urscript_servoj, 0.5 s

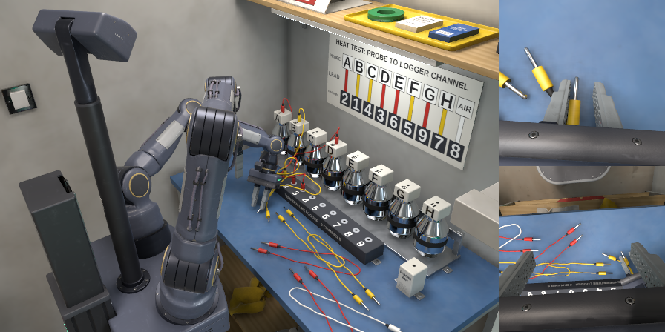R joints -49 20 5 94 -14 82 57, 307 33 346, 0 0 -100, 0 100 0, 110. L joints 22 69 33 66 -36 84 45, 498 180 25, -47 -22 -86, -42 91 0, 26. Torso joints 512. Base. Camera -215 -931 1030, 44 72 -54, 83 -55 -5
servoj([-0.8491, 0.3527, 0.0839, 1.6424, -0.2372, 1.4381, 0.9980]) # right
rq_move(0) # right
servoj([0.3767, 1.1965, 0.5736, 1.1514, -0.6223, 1.4646, 0.7780]) # left
rq_move(196) # left
set_torso([0.512])
set_base([0.000, 0.000, 0.0000])

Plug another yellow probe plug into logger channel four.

servoj([-0.8490, 0.3528, 0.0839, 1.6432, -0.2373, 1.4372, 0.9981]) # right
servoj([0.3614, 1.2363, 0.5887, 1.0744, -0.6383, 1.5025, 0.7678]) # left
set_base([0.000, 0.000, -0.0001])
